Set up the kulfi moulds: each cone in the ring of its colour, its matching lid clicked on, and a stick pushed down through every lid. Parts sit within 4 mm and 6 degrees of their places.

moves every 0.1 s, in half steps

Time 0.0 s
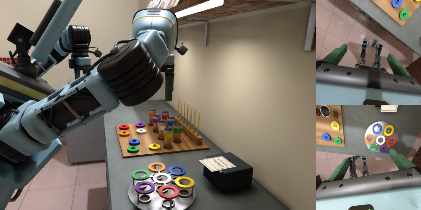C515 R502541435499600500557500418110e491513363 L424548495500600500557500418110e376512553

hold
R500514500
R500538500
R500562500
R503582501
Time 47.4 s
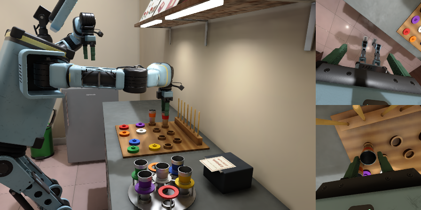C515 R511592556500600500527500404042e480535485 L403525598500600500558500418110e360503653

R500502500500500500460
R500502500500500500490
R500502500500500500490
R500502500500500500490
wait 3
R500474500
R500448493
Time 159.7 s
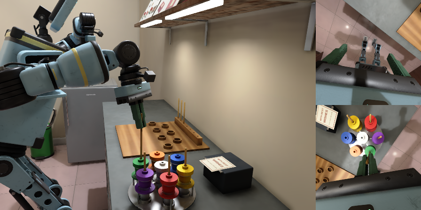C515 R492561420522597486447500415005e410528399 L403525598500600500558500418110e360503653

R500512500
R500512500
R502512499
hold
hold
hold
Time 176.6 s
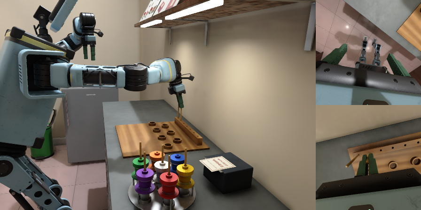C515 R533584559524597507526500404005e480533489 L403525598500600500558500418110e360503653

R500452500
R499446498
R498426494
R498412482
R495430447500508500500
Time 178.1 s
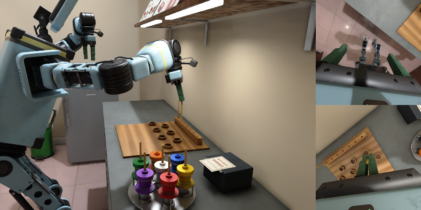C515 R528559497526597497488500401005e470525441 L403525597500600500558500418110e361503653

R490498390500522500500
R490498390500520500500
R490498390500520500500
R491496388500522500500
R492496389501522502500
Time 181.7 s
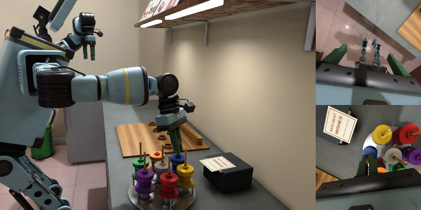C515 R520584428523596486446500416005e436529407 L403525598500600500558500418110e360503653

R502532499
hold
hold
R502516499502498503521
R502498499
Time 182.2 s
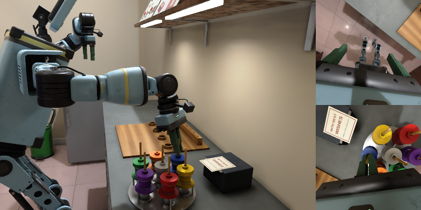C515 R520584428523596485447500415007e436529407 L403525598500600500558500418110e360503653

R502470499
R499436503
R497414511e513502506
R502410525500498500500
R507438560500492500500
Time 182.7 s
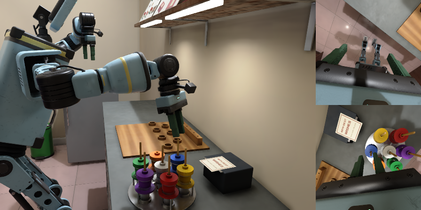C515 R521568430523597487448501415026e438529408 L403525598500600500558500418110e360503653

R508476592498486501500
R508494611498482501500
R506500612500480500500
R508502611500480500500
R508504611500482500500
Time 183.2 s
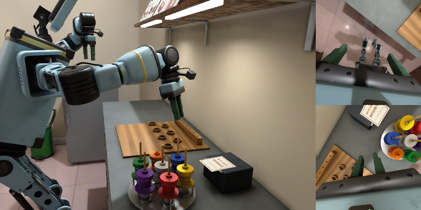C515 R523565458524597490462500407026e450528417 L403525598500600500558500418110e360503653

R508504611500482500500
R508502611500480500500
R508502611500480500500e551490555
R507502609500482500500
R508498611502482499500
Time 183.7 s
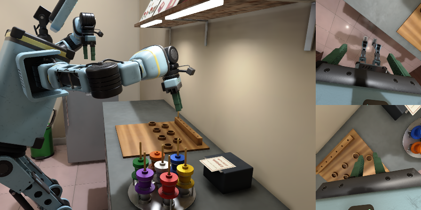C515 R525565489525597494479499402026e464526432 L403525598500600500558500418110e361503653

R507502609501482502500
R509504608500482500500
R507502609502482499500
R507500609502480499500
R508502611500480500500
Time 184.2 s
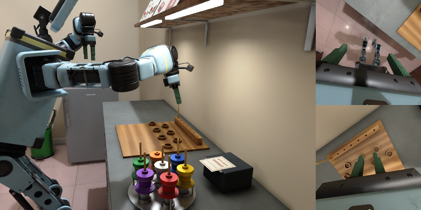C515 R527566519526597499497500400026e475526453 L403525597500600500558500418110e361503653

R508504611500482500500
R508502611500482500500
R507502609500482500500
R507502609501480497500
R507502609501480497500
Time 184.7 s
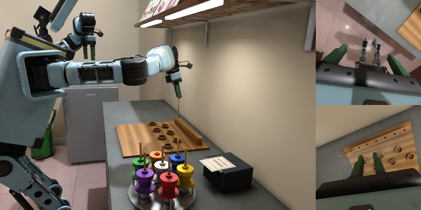C515 R529567549525597504515500401026e480525479 L403525598500600500558500418110e361503653

R506502607500482500500
R505504591500486500500
R504506566501488497500
R502504534
hold
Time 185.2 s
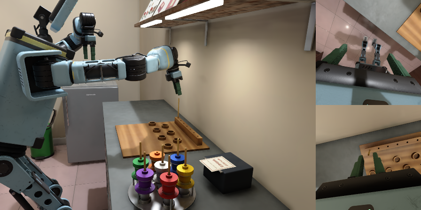C515 R530568570525597507527500404026e478525500 L403525598500600500558500418110e361503653

R502500499
hold
R500504500
R503518501
R504536500
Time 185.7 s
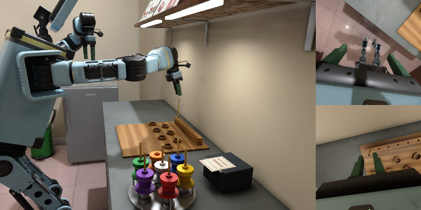C515 R530570570525596507527500404026e478525500 L403525598500600500558500418110e361503653

R503552501
R503560501
R500556500
R500544500500500500474
R500524500
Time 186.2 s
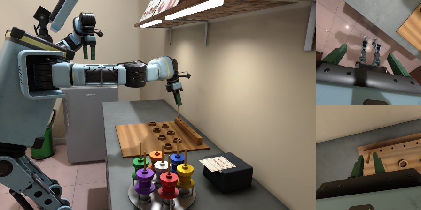C515 R530583570525597507526500404026e478532499 L403525598500600500558500418110e360503653

R500510500
hold
hold
hold
hold
R500484500
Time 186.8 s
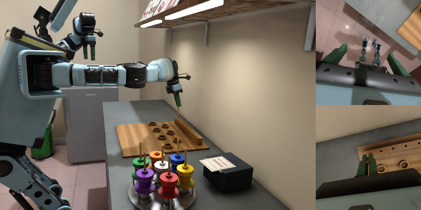C515 R530585570525597507527500404005e478533499 L403525597500600500558500418110e361503653

R500468500
R500456500
R499450498
R500426496
R496414486
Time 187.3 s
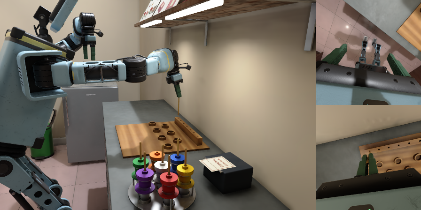C515 R530569570525596507527500404005e478526499 L403525598500600500558500418110e361503653

R490430454501508502500
R486460417501514502500
R484482396500518500500
R482494393498518501500
R480498392499518503500
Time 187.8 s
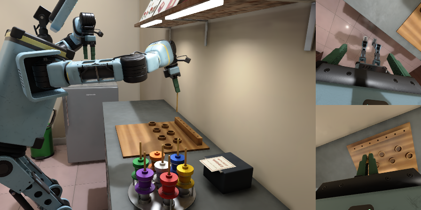C515 R526560546526596504513500401005e480522478 L403525597500600500558500418110e361503653

R479500395499520503500
R481500394498520501500e483500405
R481500391500520500500
R480498392501520502500
R479500395499518503500
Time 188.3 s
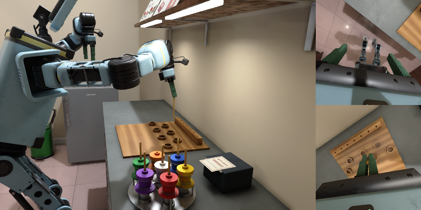C515 R521560519526597499496500400005e474524452 L403525597500600500558500418110e360503653

R481498394500518500500
R481498391500520500500
R480498392498520501500
R481498394498518501500
R482498396500518500500
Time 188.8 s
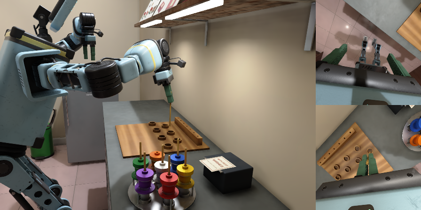C515 R516559490526597494479500402005e462526430 L403525597500600500558500418110e360503653

R481498394501520502500
R480498392501520502500
R480498392500518500500
R481498394498518501500
R481498394498520501500
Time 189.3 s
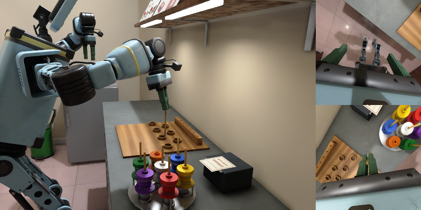C515 R510558458523597490460500408005e445528413 L403525597500600500558500418110e360503653

R482498396500520500500e442512461
R481498399500518500500e444514467
R484498411500516500500e453512475
R487498435498512501500
R493498467
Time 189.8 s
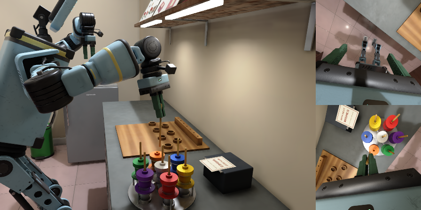C515 R506557435522597486447500415005e432531405 L403525597500600500558500418110e360503653

hold
hold
R501500502
R501502497
R495508489
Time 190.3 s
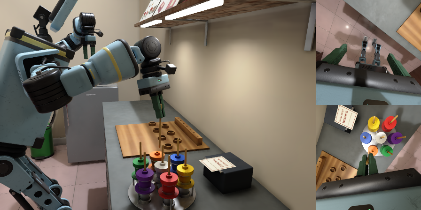C515 R506558434521597486447500415005e431531405 L403525598500600500558500418110e360503653

R490514480
R490514485
R497512495
R500512500
R500512500
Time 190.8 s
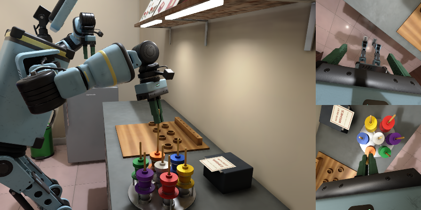C515 R504561432522597486447500415005e428531403 L403525598500600500558500418110e360503653

R500512500
R500514500
hold
hold
hold
R502534499
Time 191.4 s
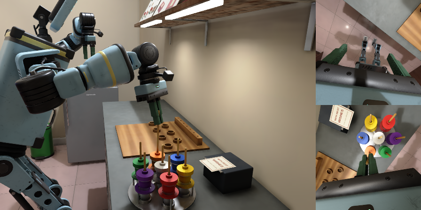C515 R504562432522597486447500415005e427531403 L403525598500600500558500418110e360503653

R502560499
R502576499e484510493
R502582499
R503578498
R503572498
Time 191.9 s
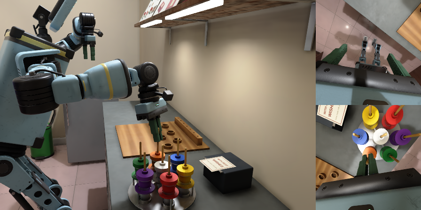C515 R504578432521597486447499415005e425532402 L403525598500600500558500418110e360503653

R502560499
R502548499
R502534499502500499500
hold
R503532498
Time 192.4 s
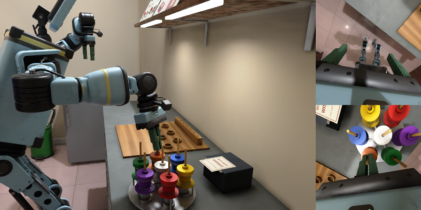C515 R504584432523596485447500415005e424531402 L402525598500600500558500418110e360503653

hold
R502528499502500503521
R502518499e500508500
R503504498
R503466501
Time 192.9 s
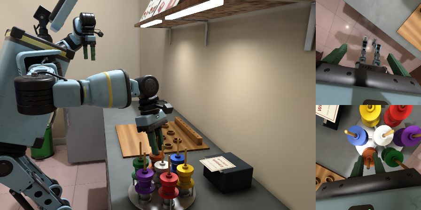C515 R505586431522597486447500415026e424532402 L404525597500600500558500418110e360503653

R498446501
R497430502
R496414505500500500534e509502504
R479422520
R455442540
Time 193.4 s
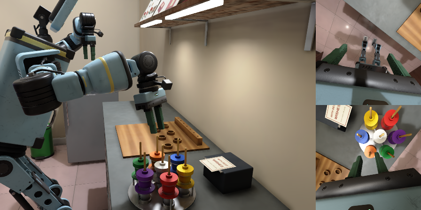C515 R504568433522597486447500415034e425532403 L403525598500600500558500418110e360503653

R438462556
R431478563
R428484566e491480496
R430486565e491464496
R439488557e494462499
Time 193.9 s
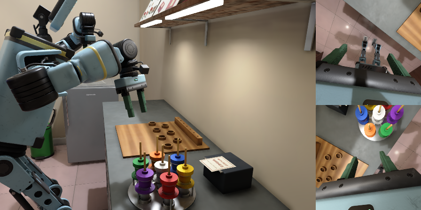C515 R484559450522596486447500415060e423527402 L403525597500600500558500418110e360503653

R452492547e501472502
R470496528e501484502
R490500511
hold
hold
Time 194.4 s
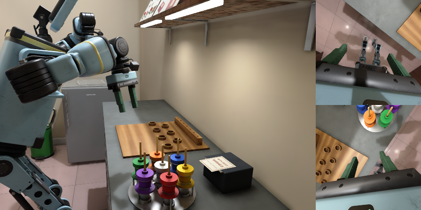C515 R477558457522597486447500415060e423523402 L403525597500600500558500418110e360503653

hold
hold
hold
hold
hold
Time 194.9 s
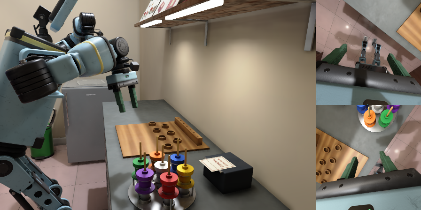C515 R477558457522597486447500415060e423523402 L403525597500600500558500418110e360503653

hold
hold
hold
hold
hold
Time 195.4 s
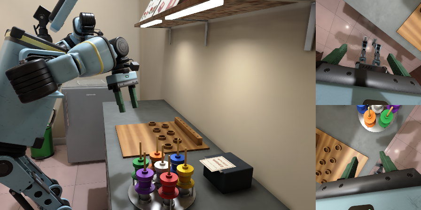C515 R477558457522597486447500415060e423524402 L403525597500600500558500418110e360503653

done
